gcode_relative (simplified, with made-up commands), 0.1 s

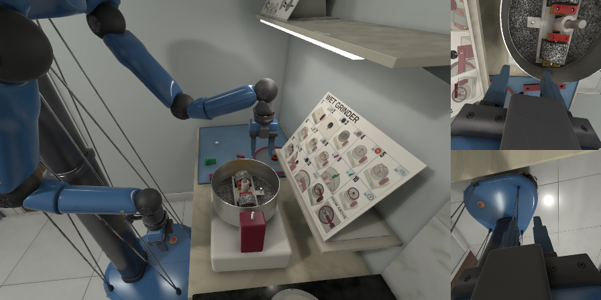R 204 -216 74, -1 0 -100, 0 -100 0, 26. L 575 -24 294, -1 -11 -99, -99 13 0, 51. Base. Camera 409 -620 758, 4 80 -59, 100 -8 -4

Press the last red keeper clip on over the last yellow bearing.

T2 G91 G1 X4.3 Y21.9 Z-10.2 A1.4 B-0.2 C-1.1 S51.3
